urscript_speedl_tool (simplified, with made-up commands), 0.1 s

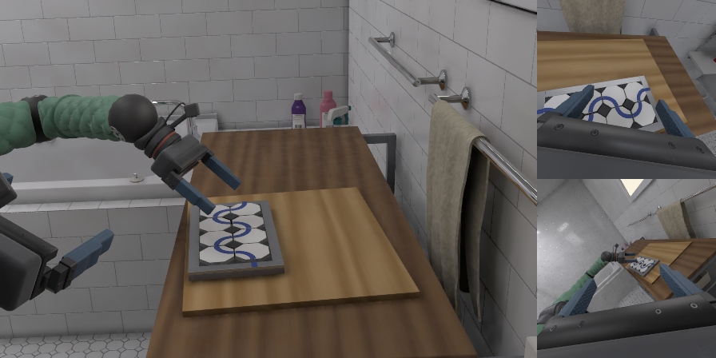R -223 253 584, 29 10 95, 86 41 -30, 110. L -101 438 1076, 74 62 -27, -34 0 -94, 108. Base. Camera 1404, -1 36 93, 100 4 0

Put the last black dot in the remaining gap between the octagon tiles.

right: speedl(in_tool([0.000, 0.000, 0.000, 0.00, 0.00, 0.00]), a=5)
right: rq_move(0)
left: speedl(in_tool([0.061, -0.042, -0.099, 0.56, -0.04, -0.43]), a=5)
left: rq_move(0)
set_base([0.000, 0.000, 0.00])
